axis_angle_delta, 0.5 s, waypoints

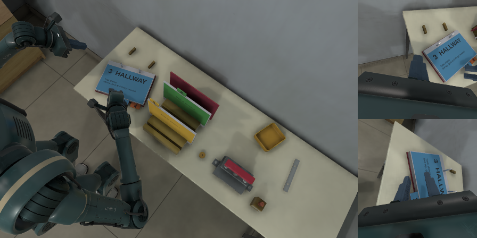R 400 -49 846, 40 67 -63, 70 22 68, 34. L 481 139 923, 62 -33 -71, -47 -89 1, 0. Base. Camera 185 -458 1755, 30 14 -94, 57 -82 6

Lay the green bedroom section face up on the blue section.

right position: -0.5 -0.7 9.6; rotation: -0.14 0.94 -0.32 18.7
left position: 0.0 0.0 0.0; gripper: 0.0
base: 0.0 0.0 0.0
